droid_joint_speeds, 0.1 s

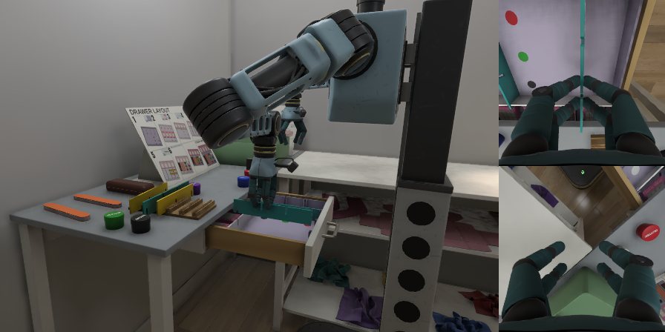R joints 61 87 -70 133 83 -84 -3, 342 -313 220, 0 0 -100, 66 75 0, 46, tips 19 -31 131, 19 32 131, -19 31 131, -19 -31 131. L joints 50 49 -90 134 49 -87 1, 270 121 100, 1 0 -100, -8 100 0, 0, tips 19 7 130, 19 -7 131, -19 -7 131, -19 7 130. Torso joints 700. Base. Camera -50 875 384, 42 -88 -21, -90 -44 2

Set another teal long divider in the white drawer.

[0.00, 0.00, 0.00, 0.00, 0.00, 0.00, 0.00, 0.59, 0.000, 0.000, 0.000, 0.000, 0.000, 0.000, 0.000, 0.000, 0.000, 0.000, 0.000, 0.000, 0.01, -0.04, 0.00, -0.02, 0.02, -0.05, 0.02, 1.00, 0.000, 0.000, 0.000, 0.000, 0.000, 0.000, 0.000, 0.000, 0.000, 0.000, 0.000, 0.000, 0.000, 0.000, 0.000, 0.00]
